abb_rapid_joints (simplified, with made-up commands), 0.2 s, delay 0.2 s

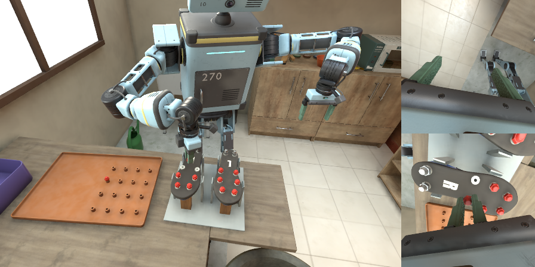R joints 80 42 -67 104 75 -102 -44, 458 -223 188, -1 -2 -100, 98 18 -2, 16. L joints 130 67 -118 122 97 -83 40, 377 330 248, 0 1 -100, -20 -98 -1, 100. Torso joints 495. Base. Camera 1040 -307 768, -77 17 -62, 20 98 1
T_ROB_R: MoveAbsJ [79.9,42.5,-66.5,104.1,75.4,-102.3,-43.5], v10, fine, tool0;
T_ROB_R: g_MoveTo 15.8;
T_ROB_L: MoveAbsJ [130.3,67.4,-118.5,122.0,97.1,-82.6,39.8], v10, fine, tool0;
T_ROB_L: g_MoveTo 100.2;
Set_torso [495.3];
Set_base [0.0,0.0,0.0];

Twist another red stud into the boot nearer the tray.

T_ROB_R: MoveAbsJ [81.9,37.4,-68.2,99.9,74.6,-102.1,-55.5], v150, fine, tool0;
T_ROB_R: g_MoveTo 0.0;
T_ROB_L: MoveAbsJ [130.3,67.4,-118.5,122.0,97.1,-82.5,39.8], v10, fine, tool0;
Set_base [0.0,-0.2,0.0];
